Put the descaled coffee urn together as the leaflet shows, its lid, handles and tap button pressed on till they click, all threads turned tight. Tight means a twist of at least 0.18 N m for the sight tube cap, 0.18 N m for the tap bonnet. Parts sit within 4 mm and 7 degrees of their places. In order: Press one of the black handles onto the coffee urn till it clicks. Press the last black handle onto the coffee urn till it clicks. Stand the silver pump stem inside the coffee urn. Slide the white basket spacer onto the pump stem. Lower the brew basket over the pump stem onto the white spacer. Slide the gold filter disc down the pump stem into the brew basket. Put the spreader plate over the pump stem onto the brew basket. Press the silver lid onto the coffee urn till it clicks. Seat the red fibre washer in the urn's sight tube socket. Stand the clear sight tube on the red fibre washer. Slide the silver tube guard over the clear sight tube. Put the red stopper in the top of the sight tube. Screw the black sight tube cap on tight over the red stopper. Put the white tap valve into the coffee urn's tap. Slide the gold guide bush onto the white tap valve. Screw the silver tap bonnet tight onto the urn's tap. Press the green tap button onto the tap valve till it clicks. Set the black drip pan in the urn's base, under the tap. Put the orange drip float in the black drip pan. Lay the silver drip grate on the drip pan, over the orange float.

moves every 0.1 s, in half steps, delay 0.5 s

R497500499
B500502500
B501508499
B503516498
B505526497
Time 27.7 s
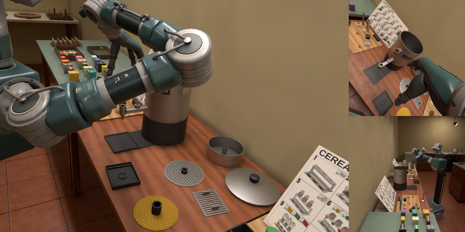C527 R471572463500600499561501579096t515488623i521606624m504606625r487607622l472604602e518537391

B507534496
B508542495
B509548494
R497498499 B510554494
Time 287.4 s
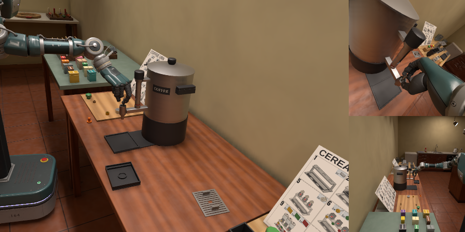C527 R464612496509600503591493459021t515529625i525566626m506565626r490539563l479539557e360561472

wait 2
R497494503
R497478503
R496460506
R488456519
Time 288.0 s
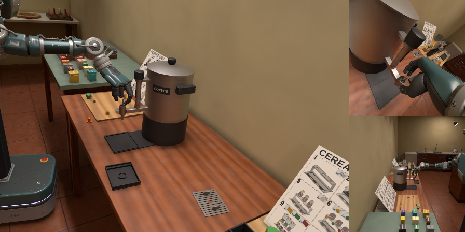C527 R464612496509600503591493459035t515521625i524572626m506572625r490540566l478539560e360561472

R478470540498500501500
R470504562499500503500e505512509
R465534579499500504500e507528519
R461556587499500504500
R459560585497500503500
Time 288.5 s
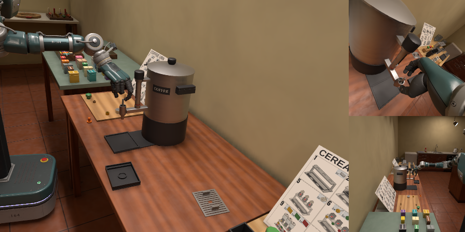C527 R464607497509600503591493459035t515521625i524572626m506572625r490540566l478539560e360560471

R456564584497498503500
R458562583499498503500
R461564585499500504500
R461564585
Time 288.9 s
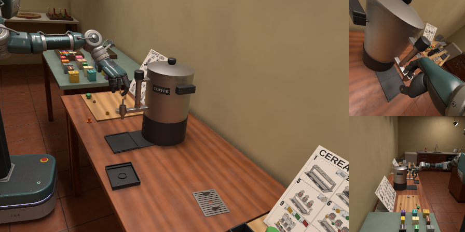C527 R458610510507600502591495459035t515521625i524572626m506572625r490540566l478539560e361562472

R461564585499500504500
R460564583e499544549
R462562578499500503500e499540549
R465560568499500503500e499536549
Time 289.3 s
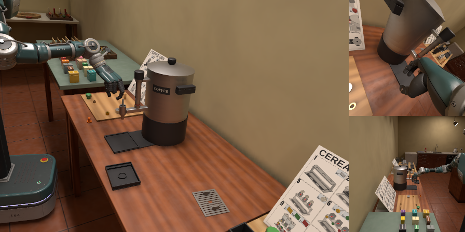C527 R449623526505600501591496460035t515521625i524572626m506572625r490540566l478539560e361572480

R471558555499500503500
R479552542
R486540526
R491530512
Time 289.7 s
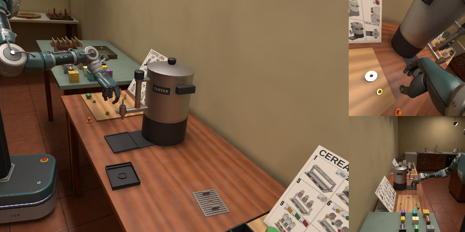C527 R442637543502600501591498459035t515521625i524572626m506572625r490540566l478539560e361583491

R497518503
hold
R499500503
R499498503498500501500
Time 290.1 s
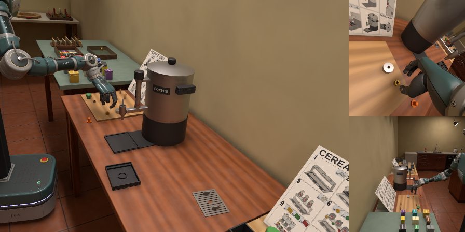C527 R437648553501600500591499459035t515521625i524572626m506572625r490540566l478539560e360590500

hold
R498498501500500500500
R496502501
R496516501
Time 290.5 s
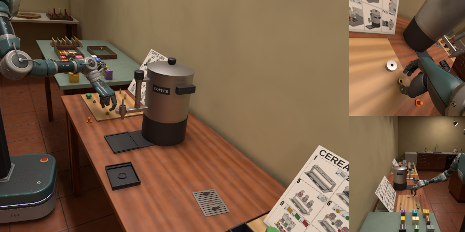C527 R436652554501600500591499459035t515521625i524572626m506572625r490540566l478539560e359591502

R496532501
R496536501
R498528501
R498516501
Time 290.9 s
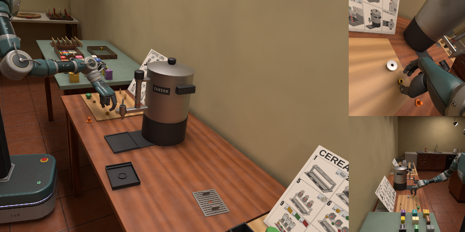C527 R436652554500600500591499459035t515521625i524572626m506572625r490540566l478539560e359592502

hold
hold
hold
Rt500506500i500493500m500495500
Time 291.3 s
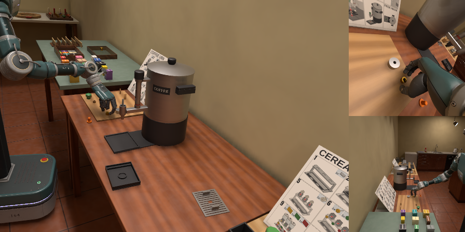C527 R436658554500600500591499459035t515521625i524572626m506572625r490540566l478539560e358593504

Rt500512500i500488500m500489500
Rt500512500i500487500m500488500
Rt500505500i500493500m500495500
Rt500505500i499496500m500495500
Rt500503499i499498499m500499499
Rt501508497i499496498m500497498r500500497l501500498
